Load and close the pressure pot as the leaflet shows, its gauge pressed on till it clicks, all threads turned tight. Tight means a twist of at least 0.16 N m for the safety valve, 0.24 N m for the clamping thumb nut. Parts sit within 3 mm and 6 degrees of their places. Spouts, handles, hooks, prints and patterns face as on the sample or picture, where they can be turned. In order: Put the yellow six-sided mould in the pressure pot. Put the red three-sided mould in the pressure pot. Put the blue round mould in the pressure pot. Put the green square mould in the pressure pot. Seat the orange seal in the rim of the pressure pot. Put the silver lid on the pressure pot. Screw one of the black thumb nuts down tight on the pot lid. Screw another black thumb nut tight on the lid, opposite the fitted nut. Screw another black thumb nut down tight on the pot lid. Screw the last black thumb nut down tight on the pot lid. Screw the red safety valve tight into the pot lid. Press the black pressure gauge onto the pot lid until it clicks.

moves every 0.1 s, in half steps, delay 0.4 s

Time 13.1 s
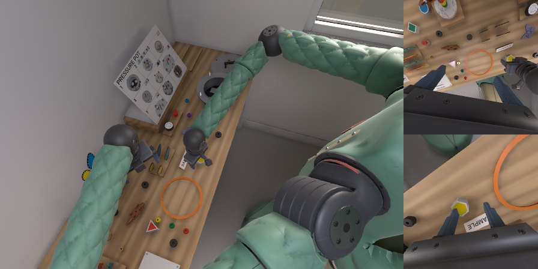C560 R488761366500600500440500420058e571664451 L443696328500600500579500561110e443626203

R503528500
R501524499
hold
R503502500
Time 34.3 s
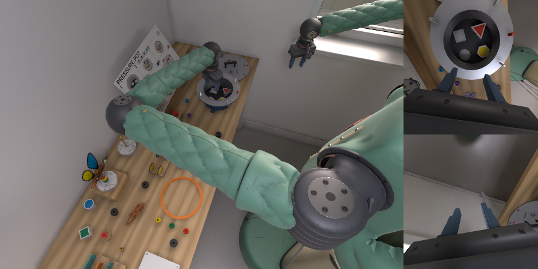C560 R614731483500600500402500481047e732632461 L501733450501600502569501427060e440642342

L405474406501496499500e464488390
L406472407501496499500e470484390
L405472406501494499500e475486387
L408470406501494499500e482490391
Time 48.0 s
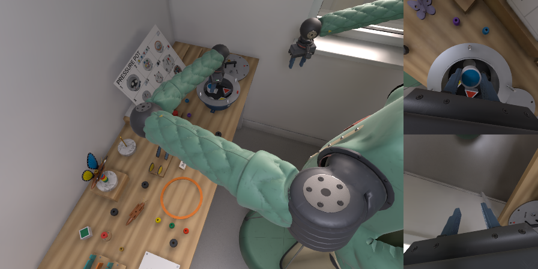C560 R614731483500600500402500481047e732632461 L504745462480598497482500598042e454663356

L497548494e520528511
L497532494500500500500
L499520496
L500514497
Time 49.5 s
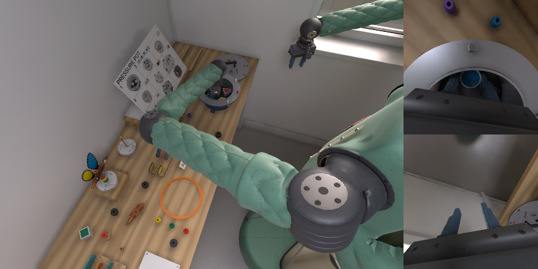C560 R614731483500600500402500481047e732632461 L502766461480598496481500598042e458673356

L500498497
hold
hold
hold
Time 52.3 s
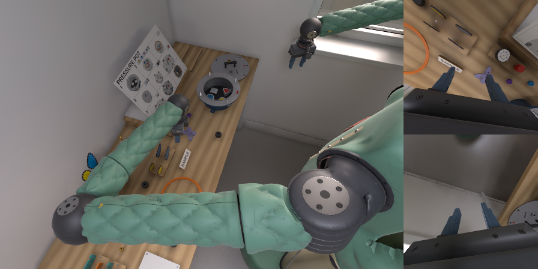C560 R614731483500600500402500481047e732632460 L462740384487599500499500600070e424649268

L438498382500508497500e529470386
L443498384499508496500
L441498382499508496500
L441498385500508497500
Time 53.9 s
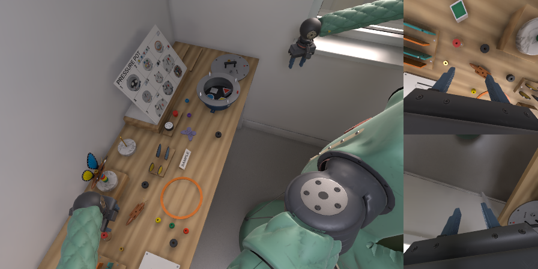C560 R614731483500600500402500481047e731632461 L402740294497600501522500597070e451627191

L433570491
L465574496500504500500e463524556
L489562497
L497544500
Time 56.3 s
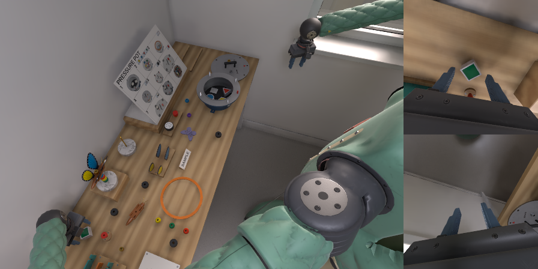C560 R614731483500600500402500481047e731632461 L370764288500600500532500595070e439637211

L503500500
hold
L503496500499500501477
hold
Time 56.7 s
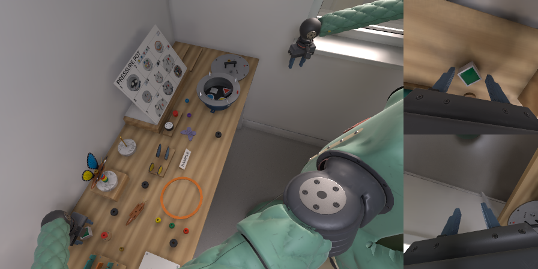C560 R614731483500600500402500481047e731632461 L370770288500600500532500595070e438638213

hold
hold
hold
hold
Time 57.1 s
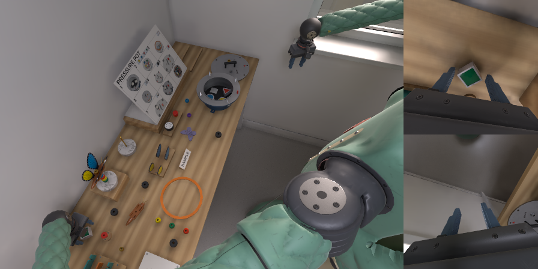C560 R614731483500600500402500481047e731632461 L370770289500600500532500595066e438638213

L501496499500500500493
L501496499500500500504
L503496500
hold
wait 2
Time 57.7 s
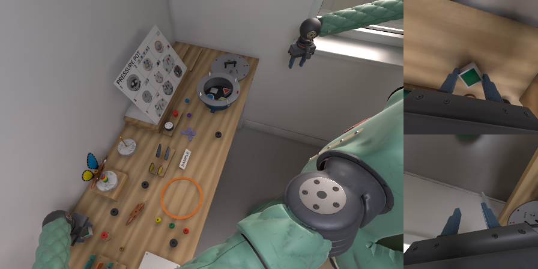C560 R614731483500600500402500481047e731632461 L370770288500600500532500595052e438638213

hold
L503476500
L503450500
L503418500500504500500
L509392503500506500500
L521376510500508500500
L537376519500510500500
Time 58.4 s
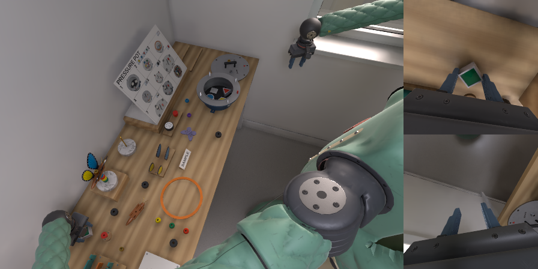C560 R614731483500600500402500481047e731632461 L370767289500600500532500595052e439637211

L564394537500510500500
L586424552501510499500
L603460566501512499500
L608486576499512499500
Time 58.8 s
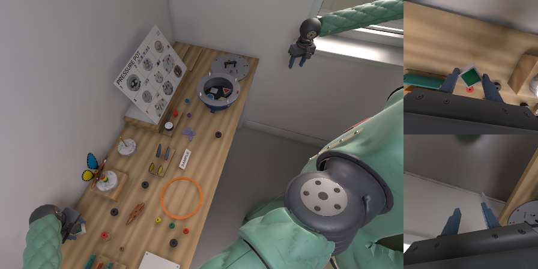C560 R614731483500600500402500481047e732632461 L372745290499600500537500593052e445631201

L605498587499510499500
L598498594501510499500
L594496601501512499500
L588496604500512500500e455516573
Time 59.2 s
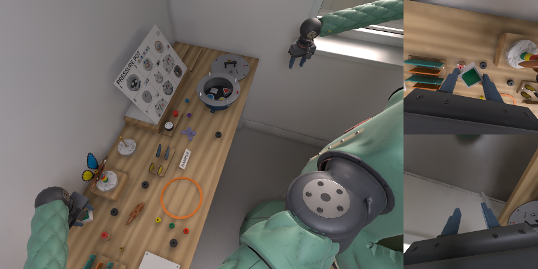C560 R614731483500600500402500481047e731632461 L391732302499600500545500590052e446630198

L581498606500512500500
L577494610500514500500
L581498614500514500500
L576498612500512500500
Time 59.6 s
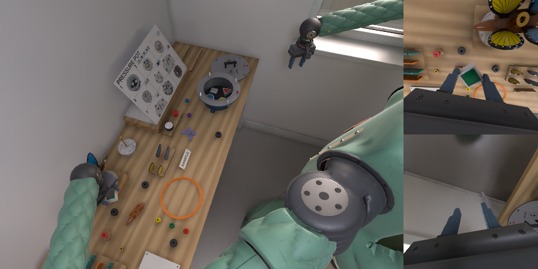C560 R614731483500600500402500481047e731632461 L410732322500600500552500586052e440633209

L574496613501514499500e460522617
L573496612501514499500e464520621
L573496612503514500500e468516625
L576498612501514501500
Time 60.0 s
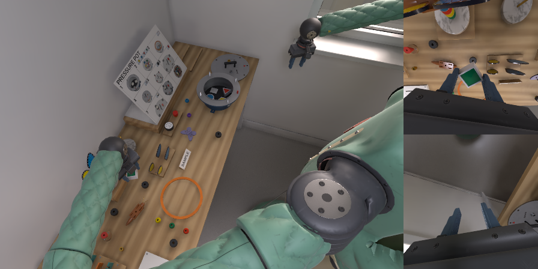C560 R614731483500600500402500481047e731632461 L426732345500600499559501581052e431637228

L574496610500514500500
L573496609500514500500
L570498609500514500500e494520636
L570496609501512499500e501518637
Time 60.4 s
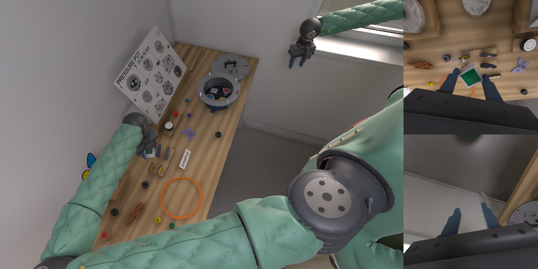C560 R614731483500600500402500481047e732633461 L442732369500600500567500574052e424641252

L573496612503512500500e508518638
L571498608501512501500e514518633
L571496610501512501500e521516637
L570496609500512500500e529518637
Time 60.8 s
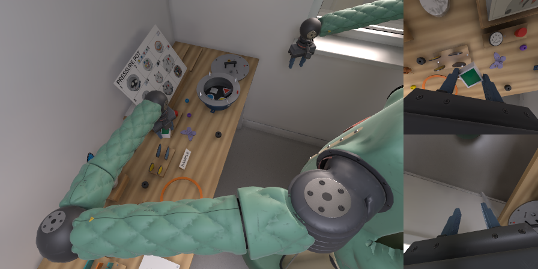C560 R614731483500600500402500481047e732632460 L457732394500600499575500567052e423645280

L573496612501512499500e536520635
L574498610501512499500e544518634
L571498608501510501500e551516632
L571496608501510501500e556514626
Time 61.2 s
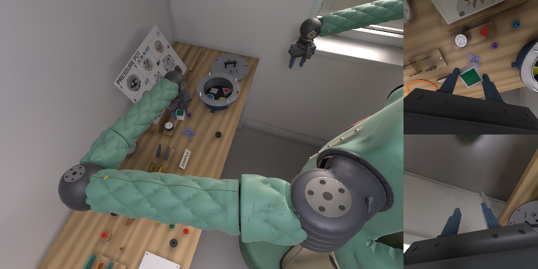C560 R614731483500600500402500481047e732632460 L472732417500600500580501560052e427647306

L573496612501510499500e563516625
L569498608501510499500e569516619
L571502608503510500500e577518619
L568510605501510501500e583518613
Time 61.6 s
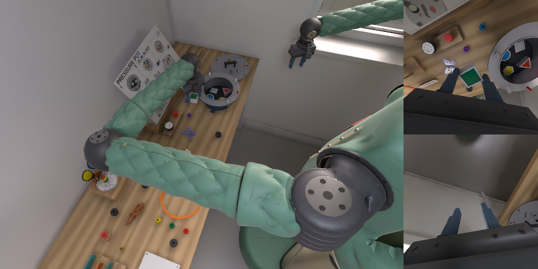C560 R614731483500600500402500481047e732632460 L488732442500600499585501553052e436650333

L557526585501508501500e578528595
L541540561503506500500e568534574
L519544532503504500500
L504538510
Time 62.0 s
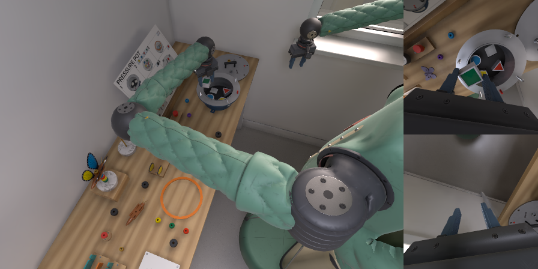C560 R614731483500600500402500481047e732632460 L503733465500600499588500547052e451652356

L499526496
L499514496
hold
hold
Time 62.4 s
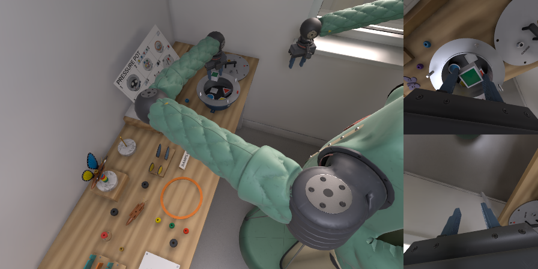C560 R614731483500600500402499481047e731632461 L510741478500600500590500543052e459657364

hold
hold
hold
hold
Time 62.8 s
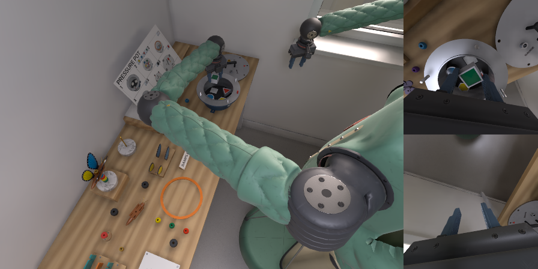C560 R614731483500600500402500481047e732632460 L510745477500600500590500543052e460659365

L497498494
L496498493
hold
hold
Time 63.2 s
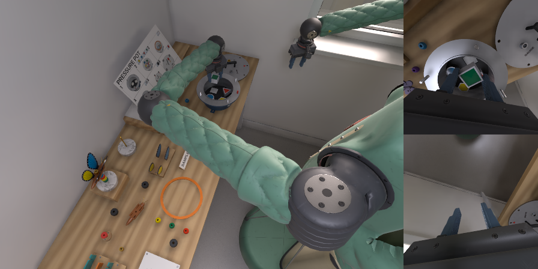C560 R614731483500600500402500481047e732632461 L510745477500600500590500543052e459659364

hold
hold
hold
hold
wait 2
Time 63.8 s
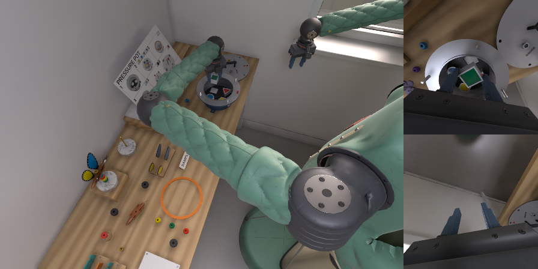C560 R614731483500600500402500481047e732632461 L510745477500600500590500543052e459659364

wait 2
L501516499
L500536500500498500500
L499558501
L497566500e531540516
L497562500e530536515
L499548501e529530516
L500530500
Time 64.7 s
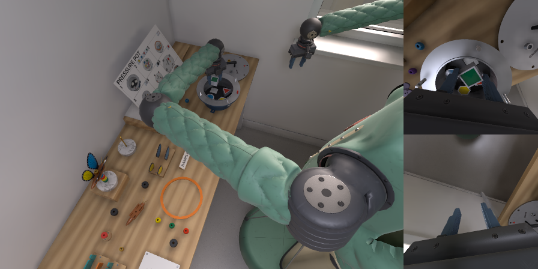C560 R614731483500600500402500481047e732632461 L510752478500600500590500544052e461663365

L500520497
L499512496
L499510496
L500504497
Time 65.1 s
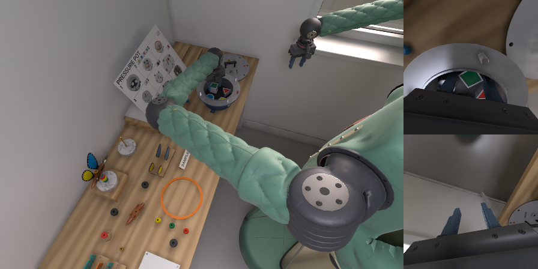C560 R614731483500600500402500481047e732632460 L510764478500600500590500544052e464668366

hold
hold
L500496497
hold
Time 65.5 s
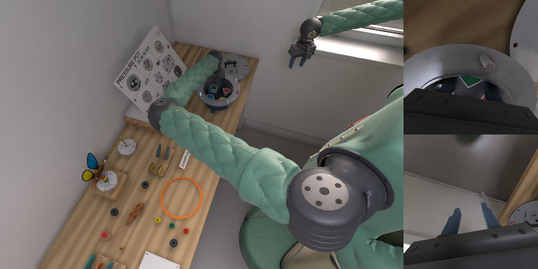C560 R614731483500600500402500481047e732632461 L509766478500600500590500544052e465670366

hold
hold
L500496497500500500510
L500496497500500500507
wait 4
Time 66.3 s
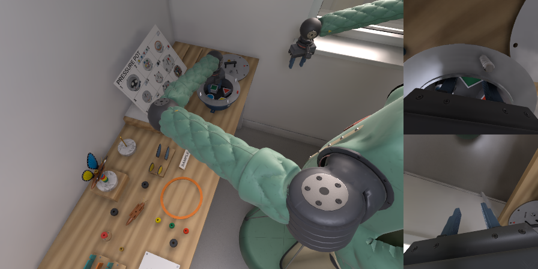C560 R614731483500600500402500481047e732632461 L509766478500600500590500544062e465670366

L500480497
L500458497
L500424497
L500404489e484458502
L495400459e464452479
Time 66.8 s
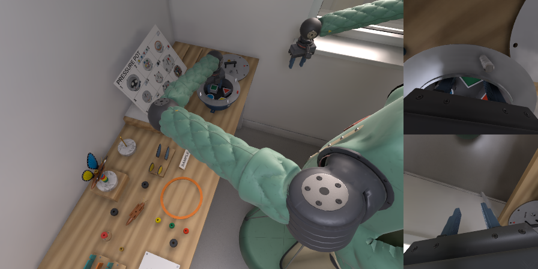C560 R614731483500600500402500481047e732632461 L509765478500600500590500544059e465669366

L489416422500500500466e448460456
L483446394500498500500e439476433
L479472377e439492419
L481492370499498499500e445500416
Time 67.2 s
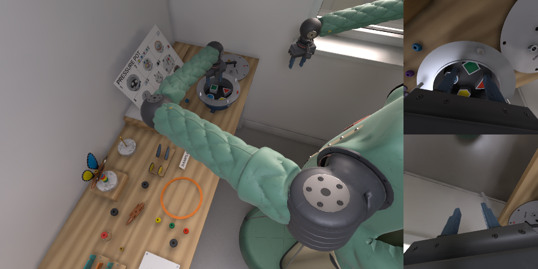C560 R614731483499600500402499481047e732632461 L509747475500600500590500544059e458660362

L482498369499496499500e447500410
L480500367e450498408
L481500367499498499500
L482500369499498499500
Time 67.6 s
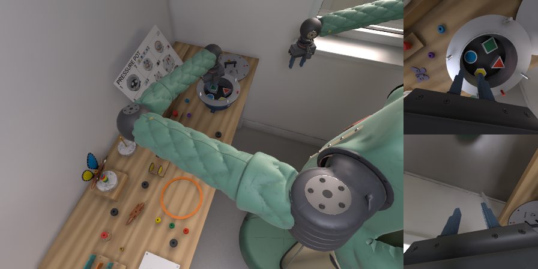C560 R614731483500600500402500481047e732632460 L505740452499600501589500545025e443655344

L480502365
L481500367499498499500e467494399
L481500370e473490402
L481498370499496501500
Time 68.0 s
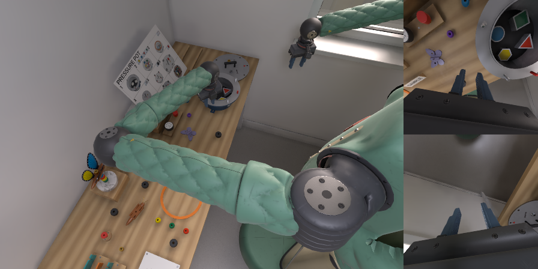C560 R614731483500600500402499481047e732632460 L501740425500600501588500547025e433654322

L481500370
L481500370
L481500370499498499500e491486383
L481498370e496482380
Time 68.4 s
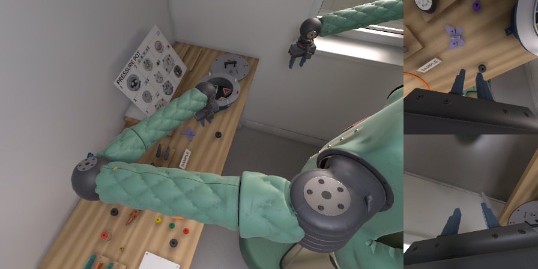C560 R614731483500600500402500481047e732632460 L497740397500600500588500548025e426652298

L481500373500496500500e503484378
L481510373e509484375
L481522376
L484550393499498499500
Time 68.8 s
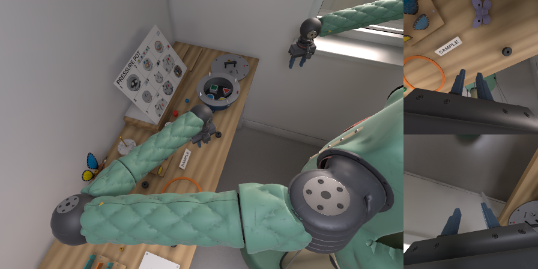C560 R614731483499600500402499481047e732632460 L493740370500600500587500549025e424649271

L487578413
L492586448
L495578473500498500500
L498560490e499520521
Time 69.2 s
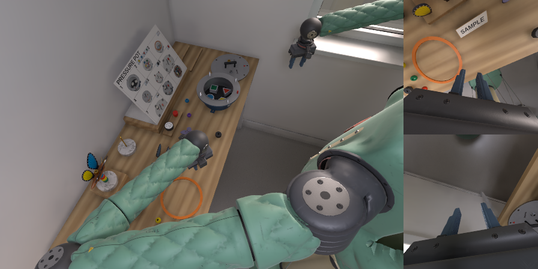C560 R614731483499600500402499481047e732632461 L489746345500600500586500551025e427647244

L501542496e498516523
L501524499
L503512497
L501502499
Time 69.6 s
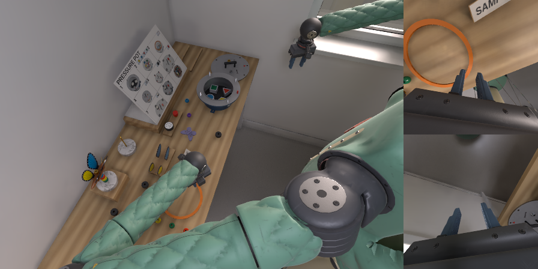C560 R614731483500600500402500481047e731632461 L488763338500600500585500552025e429652241

hold
hold
hold
hold
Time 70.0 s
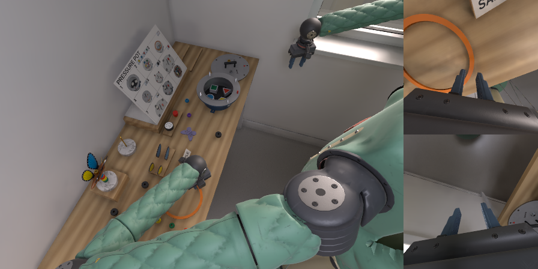C560 R614731483500600500402500481047e731632461 L488766338500600500585500552025e429654242

hold
L501500499
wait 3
L499512499
L499524499
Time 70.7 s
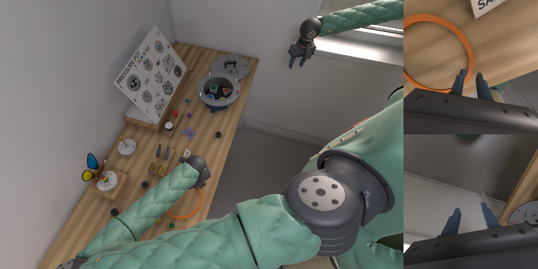C560 R614731483500600500402500481047e731632461 L488767338500600500585500552025e429654243

L500530497
L500526497
L501514499
hold
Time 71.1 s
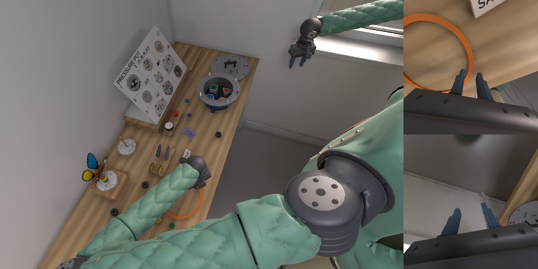C560 R614731483500600500402500481047e731632461 L488769338500600500585500552025e429655244

hold
L501500499500500500474
hold
hold
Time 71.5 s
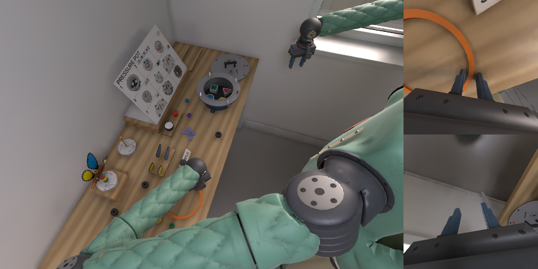C560 R614731483500600500402500481047e731632461 L488773338500600500585500552025e429657245

hold
hold
hold
L500482497
L500458497500502500500
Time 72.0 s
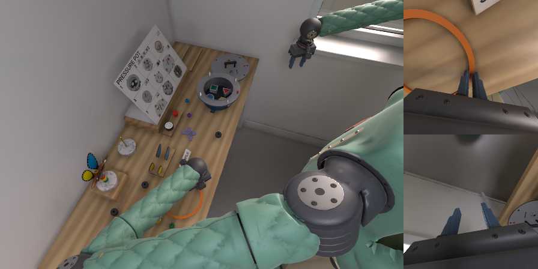C560 R614731483500600500402500481047e731632461 L488773338500600500585500552009e429657245

L500424500500506500500e497468489
L503398506500512500500e494456489
L510386521500520500500e492458509
L518386539500528500500e486464531
L528406569500532500500
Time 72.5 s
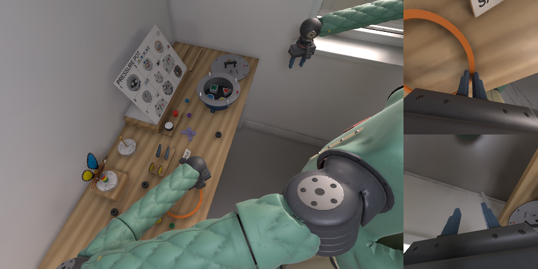C560 R614731483500600500402500481047e731632461 L488764338500600500586500551009e429653242

L537432594500532500500
L545462612499534501500
L548484618500534500500e488514660
L548496618500534500500e496510660
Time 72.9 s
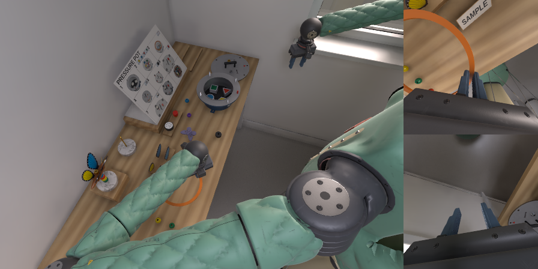C560 R614731483500600500402500481047e731632461 L492742347500600500594500534009e426646247

L547498618501534501500e504510654
L549496617501536501500e515512651
L549496617503536500500e524508645
L546496617503534500500e531506638
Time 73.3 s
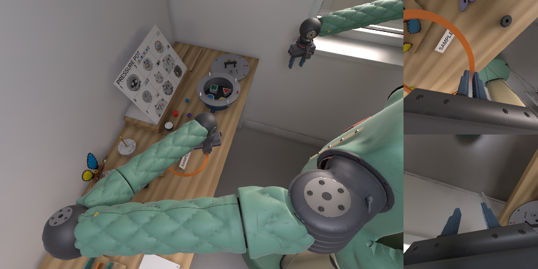C560 R614731483500600500402500481047e731632461 L501738372500600499600500510009e423648279

L546498619501534501500e538504639
L545498618500532500500e543506631
L546498617500530500500e548504624
L547496618503528500500e555508619
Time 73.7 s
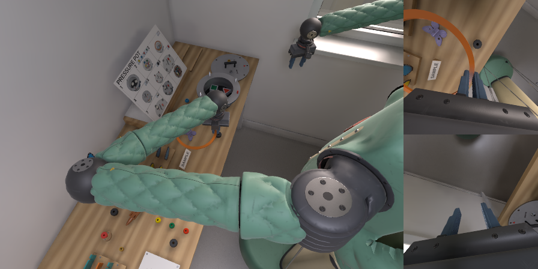C560 R614731483500600500402500481047e732632461 L511737397500600500599500484009e428649309

L547496618503526500500e559506615
L546496617503524500500e564504612
L545498615501524501500
L539502598501520501500
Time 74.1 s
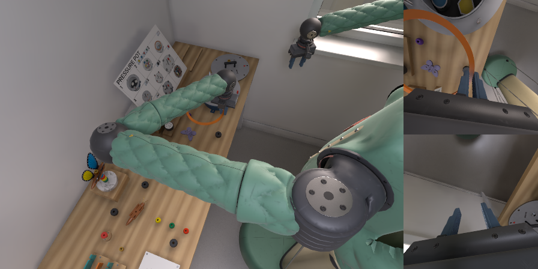C560 R614731483500600500402500481047e732632461 L521738423500600499592500462009e437649335

L531506580503516500500
L518516548
L506522520
L500520503
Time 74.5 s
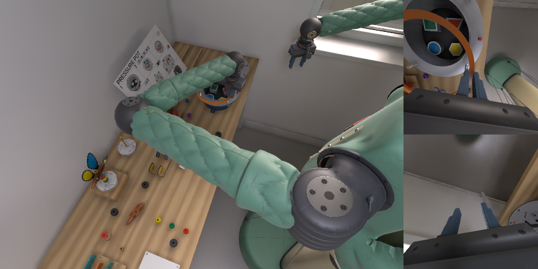C560 R614731483500600500402500481047e732632461 L531738447500600499584499446009e450650356

L500510497
L500504497
hold
hold
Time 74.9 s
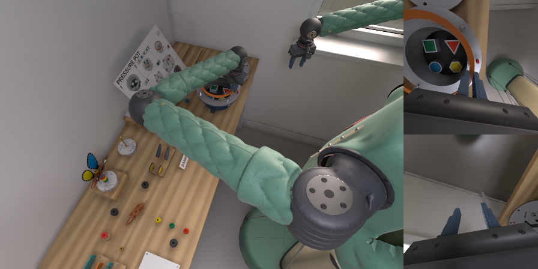C560 R614731483500600500402500481047e731632461 L534742455500600500582500443009e455653361

hold
hold
hold
L497494494
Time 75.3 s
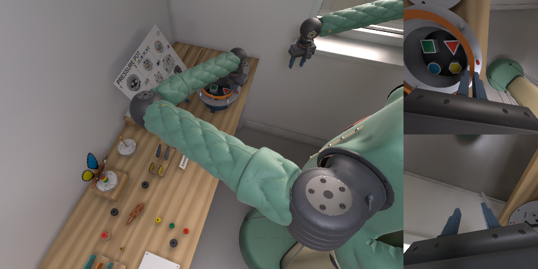C560 R614731483500600500402500481047e732632461 L534743455500600500582500443009e455654361

hold
hold
hold
hold
hold
